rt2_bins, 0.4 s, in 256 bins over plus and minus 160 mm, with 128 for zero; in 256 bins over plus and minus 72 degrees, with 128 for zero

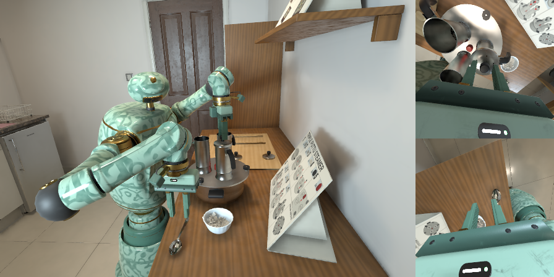R 398 -404 997, 0 -8 -100, -100 -10 1, 30. L 456 -67 1108, 0 0 -100, 47 -88 0, 34. Base. Camera 629 -876 1388, -26 91 -33, 96 26 -6

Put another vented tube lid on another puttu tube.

0 128 128 128 128 128 128 186 145 171 153 128 128 132 162 128 128 128
